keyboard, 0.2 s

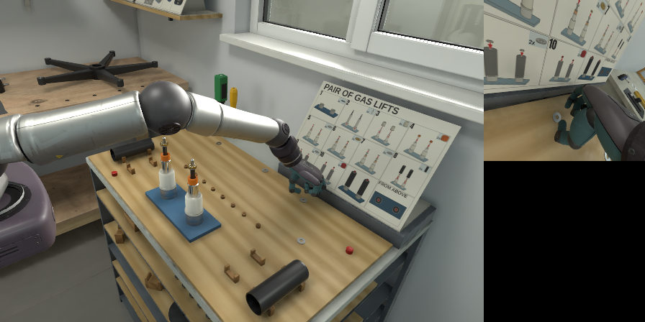R 219 593 794, -1 100 0, 100 1 -9, 15, tips 17 26 107, 17 68 108, 6 43 74, -10 40 66, -21 39 59. Base. Camera 629, 2 52 85, 100 -5 0

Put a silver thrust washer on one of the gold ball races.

> a1 f12
